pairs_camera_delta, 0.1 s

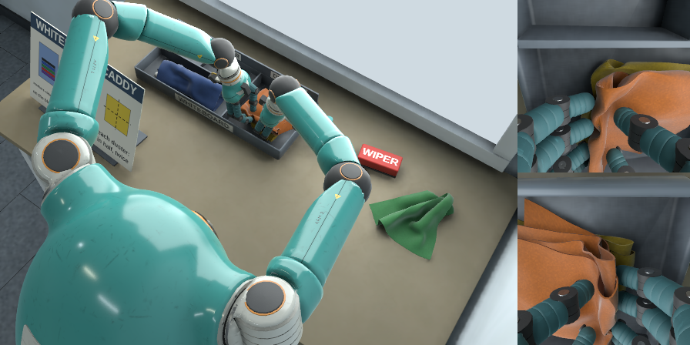R 24 -129 1513, -15 24 96, -55 79 -28, 14, tips 0 -16 146, 12 15 147, -12 15 147. L -26 -163 1527, 28 50 82, 56 -78 29, 15, tips 0 17 146, 12 -15 147, -12 -16 147. Base. Camera 1264, 3 -53 -85

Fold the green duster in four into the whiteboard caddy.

R: position x=-3 y=+1 z=-8 rotation rx=-1.2 ry=-0.6 rz=+0.4 grip=+1 thumb thumb_x=+0 thumb_y=+0 thumb_z=+0 index index_x=+0 index_y=+0 index_z=+0 middle middle_x=+0 middle_y=+0 middle_z=+0 | L: position x=-5 y=+1 z=-8 rotation rx=-0.7 ry=-0.7 rz=+0.4 grip=-1 thumb thumb_x=+0 thumb_y=+0 thumb_z=+0 index index_x=+0 index_y=+0 index_z=+0 middle middle_x=+0 middle_y=+0 middle_z=+0
